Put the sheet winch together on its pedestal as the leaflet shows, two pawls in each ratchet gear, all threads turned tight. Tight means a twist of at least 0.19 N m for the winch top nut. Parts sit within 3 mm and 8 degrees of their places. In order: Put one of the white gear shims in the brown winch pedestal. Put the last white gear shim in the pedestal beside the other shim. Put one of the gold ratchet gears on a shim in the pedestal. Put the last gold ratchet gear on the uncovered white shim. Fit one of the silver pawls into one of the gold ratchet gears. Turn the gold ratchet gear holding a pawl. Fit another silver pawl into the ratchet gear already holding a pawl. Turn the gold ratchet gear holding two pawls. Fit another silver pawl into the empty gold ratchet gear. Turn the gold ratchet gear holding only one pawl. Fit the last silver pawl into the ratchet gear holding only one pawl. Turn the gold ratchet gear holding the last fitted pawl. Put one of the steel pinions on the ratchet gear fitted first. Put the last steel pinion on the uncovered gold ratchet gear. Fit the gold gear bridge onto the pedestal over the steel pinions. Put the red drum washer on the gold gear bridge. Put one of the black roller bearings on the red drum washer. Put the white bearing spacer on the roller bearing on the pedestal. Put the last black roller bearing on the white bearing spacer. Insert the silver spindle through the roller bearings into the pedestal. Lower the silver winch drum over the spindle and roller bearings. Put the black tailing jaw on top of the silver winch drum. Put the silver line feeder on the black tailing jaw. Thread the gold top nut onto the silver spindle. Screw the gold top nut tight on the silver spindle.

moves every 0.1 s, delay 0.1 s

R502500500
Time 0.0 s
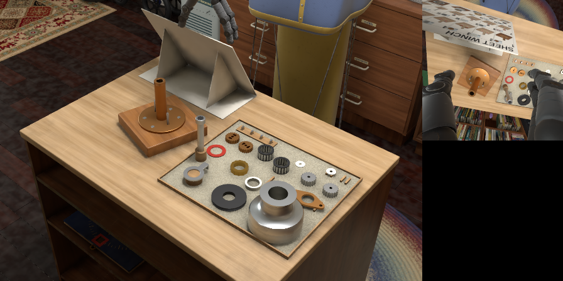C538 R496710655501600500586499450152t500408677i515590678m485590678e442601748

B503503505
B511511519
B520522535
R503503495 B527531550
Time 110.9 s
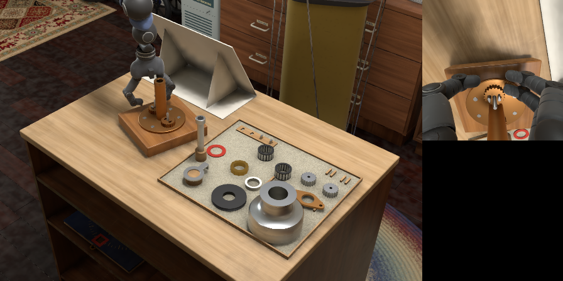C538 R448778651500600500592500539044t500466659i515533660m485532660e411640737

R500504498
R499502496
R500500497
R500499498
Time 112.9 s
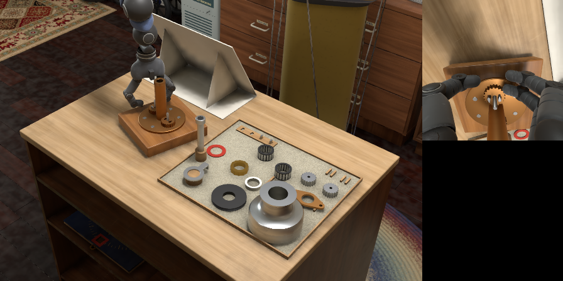C538 R448776650500600500592500539044t500466659i515533660m485531660e411640738

R505477497
R507478495
R506482494
R505487495
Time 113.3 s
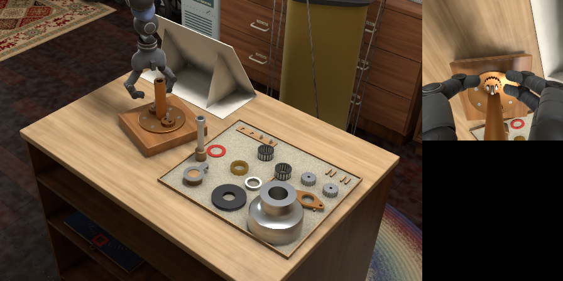C538 R450767649500600499592500539044t500466659i515533660m485532660e411637739

R504494498
hold
R501500501
hold
hold
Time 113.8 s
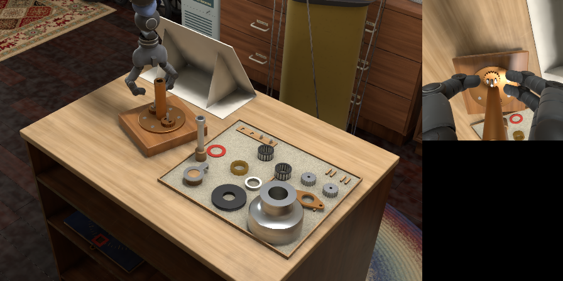C538 R451764648500600500592500539044t500466659i515533660m485532660e411637738

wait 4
R504493500t500505500i500497500m500497500
R507485499500499500500t500513500i500488500m500488500
R512472497500498500500t500513500e501490499
R517462495500496500500t500510500i500488500m500488500e501487497
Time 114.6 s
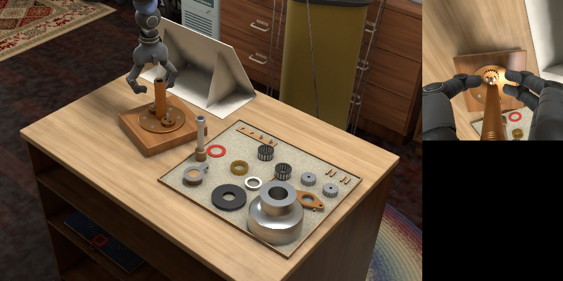C538 R452760648500600500592500540030t500474659i515526660m485526660e411635738

R522457492500495501500t500497499i500499500m500499500e501485493
R526460492501495501500t500501497i500497498m500497498e502487487
R534469489501493500500t500500499i500497500m500497500e504487478
R541480487501491500500t500503501e507485468
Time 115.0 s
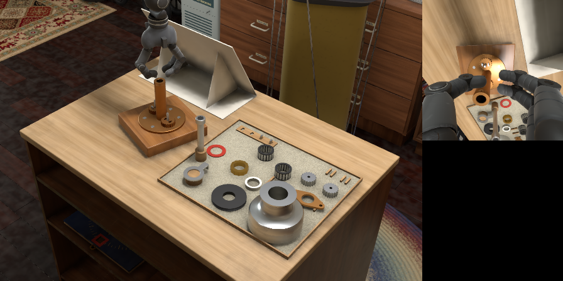C538 R462743644500600499589501546020t500478657i515520659m485520659e412629733

R548489485500490500500t500500501i500501501m500501501e511479459
R551495484500489500500t500505498i500497498m500497498e513481456
R552498484500489500500t500503500i500499500m500499500e515487454
R551500485500489500500t500502499i500498499m500498499e518493453
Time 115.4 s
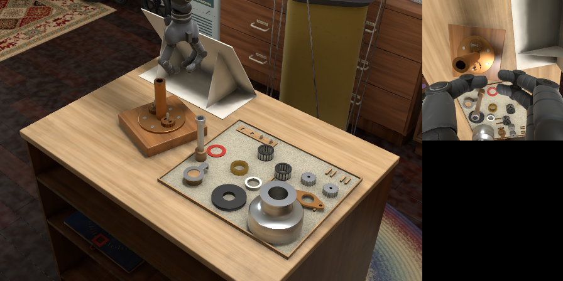C538 R482739638499600500580501560013t500481657i515517659m485517659e418622713

R550502485500489500500t500504499i500496499m500496499e518495455
R548507486500489500500t500500501i500500501m500501501e520499455
R545516488500490500500e519504458
R541526489500491499500e521511460
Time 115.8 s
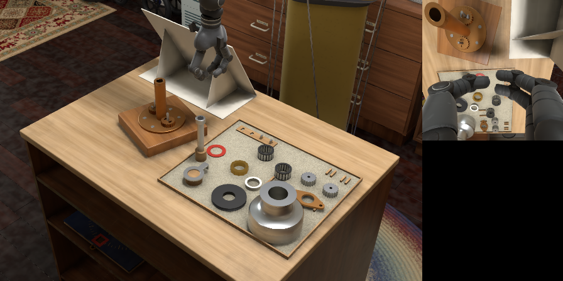C538 R503741631498600500569501572009t500483658i515515659m485515659e427620691

R538534489499492499500e521517463
R535537489499493500500i500501500
R535538490499493500500
R535539491499492499500
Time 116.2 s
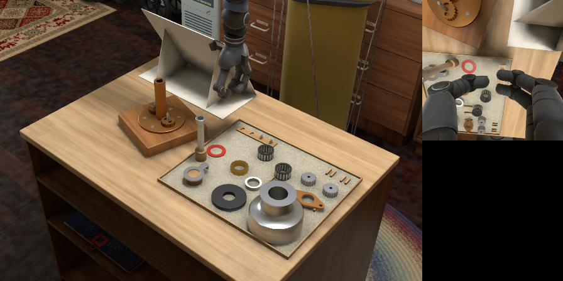C538 R519755626498600500561501579012t500482658i515517660m485517660e438629674

R535539491499492499500e525525468
R534539490499493500500e525525469
R530536491499494500500e521531477
R525532493499495500500
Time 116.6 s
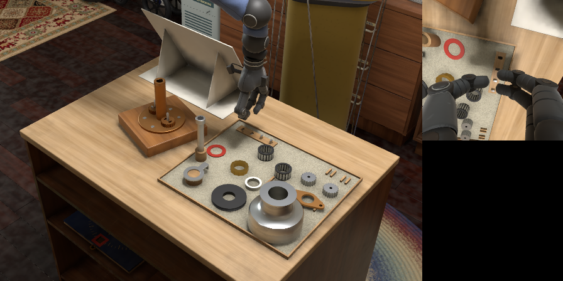C538 R533772621498600500551501586012t500482658i515517660m485517660e449640660

R515524497499496500500
R508515499
hold
R501502501
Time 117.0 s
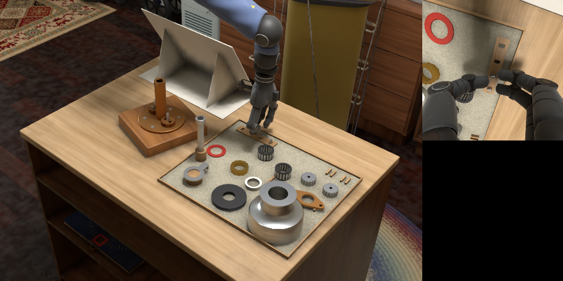C538 R539781620498600499547502588012t500482658i515517660m485517660e453646656

hold
hold
hold
hold
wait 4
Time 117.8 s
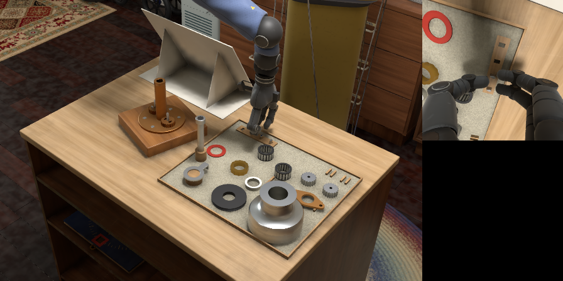C538 R539781620498600499548502588012t500482658i515517660m485517660e452646657

R501504501
R501508501
R501513501
R500515501
R500513502
